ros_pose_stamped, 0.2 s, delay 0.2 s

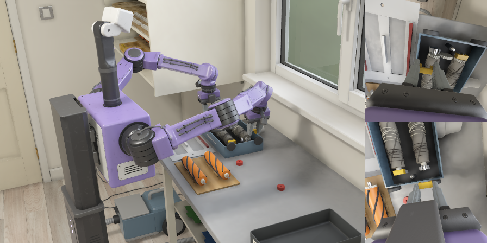R 645 -12 113, 6 33 -94, 99 -14 1, 31. L 575 247 111, 1 0 -100, 99 -13 1, 31. Base. Camera -382 -1545 964, 38 84 -40, 90 -44 -6
right_pose: {position: {x: 0.6445, y: -0.0122, z: 0.1128}, orientation: {x: -0.742, y: -0.648, z: -0.133, w: 0.109}}
right_gripper: {position: 0.0311}
left_pose: {position: {x: 0.5746, y: 0.2471, z: 0.1107}, orientation: {x: 0.752, y: 0.659, z: 0.001, w: 0.003}}
left_gripper: {position: 0.0311}
base: {forward: 0.0000, left: 0.0000, turn_left: 0.000}

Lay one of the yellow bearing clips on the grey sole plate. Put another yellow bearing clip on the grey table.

right_pose: {position: {x: 0.6260, y: -0.1300, z: 0.0983}, orientation: {x: -0.742, y: -0.648, z: -0.130, w: 0.112}}
right_gripper: {position: 0.0192}
left_pose: {position: {x: 0.4925, y: 0.1638, z: 0.1117}, orientation: {x: 0.752, y: 0.659, z: -0.001, w: 0.002}}
left_gripper: {position: 0.0194}
